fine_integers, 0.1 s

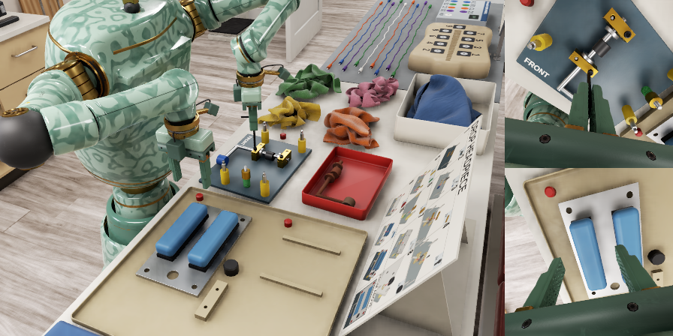R 372 -223 141, 0 1 -100, 100 0 0, 64. L 379 67 120, -1 1 -100, 43 -90 -1, 4. Base. Camera 881 -894 737, -39 72 -57, 90 44 -6
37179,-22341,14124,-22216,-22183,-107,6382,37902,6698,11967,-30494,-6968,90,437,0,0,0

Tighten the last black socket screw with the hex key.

37172,-22345,14126,-22218,-22183,-109,6382,37778,6800,12022,-27668,-14632,-42,11,4,17,0
